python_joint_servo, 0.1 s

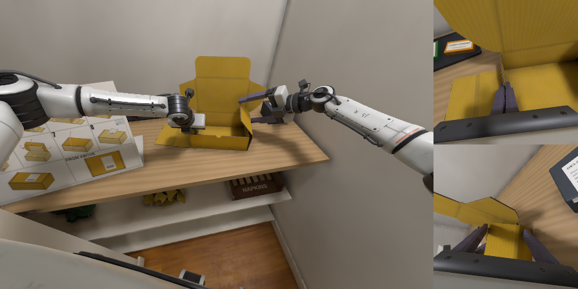R joints 80 23 -83 56 -53 41 -163, 695 7 964, 36 80 -48, 8 -54 -84, 101. L joints 96 41 -111 97 55 -60 78, 629 228 870, 59 8 -80, 14 -99 0, 3. Torso joints 324. Base. Head 13 45. Camera 148 17 1296, 69 16 -71, 22 -98 0
right.servo_j([1.402, 0.399, -1.443, 0.974, -0.922, 0.720, -2.845])
right.gripper.move(0.101)
left.servo_j([1.675, 0.711, -1.941, 1.687, 0.963, -1.041, 1.368])
left.gripper.move(0.003)
torso.move(0.324)
base.move(0.000, 0.000, 0.000)
head.move(0.223, 0.788)

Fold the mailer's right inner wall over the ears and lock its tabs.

right.servo_j([1.423, 0.382, -1.473, 0.962, -0.947, 0.724, -2.821])
right.gripper.move(0.099)
left.servo_j([1.664, 0.705, -1.945, 1.665, 0.991, -1.029, 1.344])
left.gripper.move(0.000)
